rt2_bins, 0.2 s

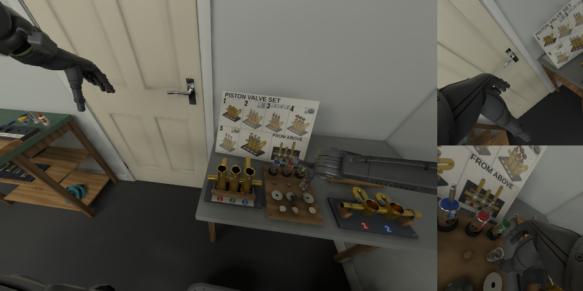R 529 -275 71, 0 0 -100, 87 -49 0, 40, tips 13 13 104, 20 66 106, 5 66 106, -9 34 56, -18 33 50. L 445 368 386, 0 0 -100, -100 0 0, 81, tips 13 10 103, 18 -89 104, 3 -90 105, -11 -90 102, -24 -88 86. Base. Camera 135 13 560, 72 11 -68, 15 -99 0

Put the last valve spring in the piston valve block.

0 128 128 120 128 128 128 146 128 133 127 128 126 127 128 126 127 128 128 127 128 128 128 128 128 128 128 128 128 0 128 128 128 128 128 128 128 128 128 128 128 128 128 128 128 128 128 128
